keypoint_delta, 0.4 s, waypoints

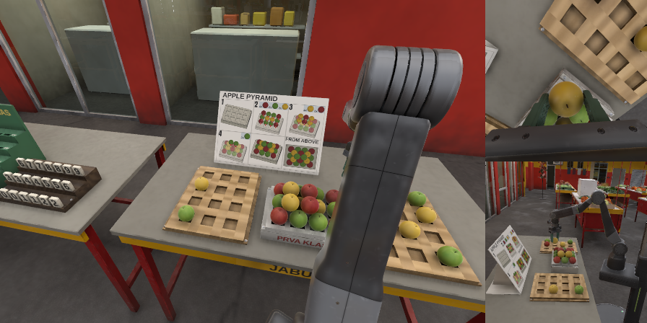R 368 495 580, -6 100 0, 55 4 -83, 55. Base. Camera 626, 0 59 81, 100 0 0

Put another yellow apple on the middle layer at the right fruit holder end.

R408482467518504494513497502 B500500500
